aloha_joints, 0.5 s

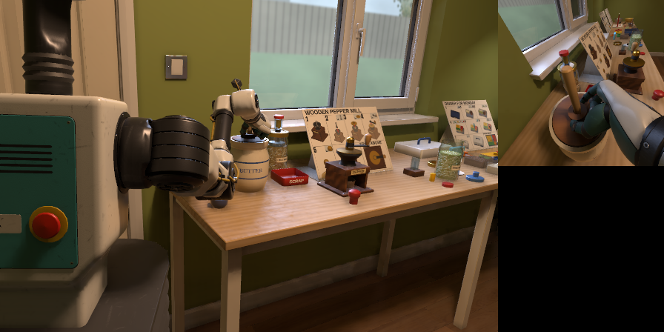R joints 69 9 66 -9 -72 71, 779 -351 198, 61 29 -74, 45 -89 2, 23, tips 16 21 124, 15 72 125, 7 45 62, -10 43 56, -22 42 51. Torso joints 210. Base. Camera -515 -254 461, 96 -7 -28, -6 -100 4
[1.201, 0.161, 1.144, -0.156, -1.256, 1.232, 0.24, 0.016, 0.021, 0.124, 0.015, 0.072, 0.125, 0.007, 0.045, 0.062, -0.010, 0.043, 0.056, -0.022, 0.042, 0.051, 0.210, 0.000, 0.000, 0.000]

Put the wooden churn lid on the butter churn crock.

[1.184, 0.161, 1.151, -0.156, -1.247, 1.236, 0.28, 0.016, 0.017, 0.124, 0.015, 0.075, 0.125, 0.007, 0.045, 0.062, -0.010, 0.043, 0.056, -0.021, 0.042, 0.051, 0.210, 0.000, 0.000, 0.000]
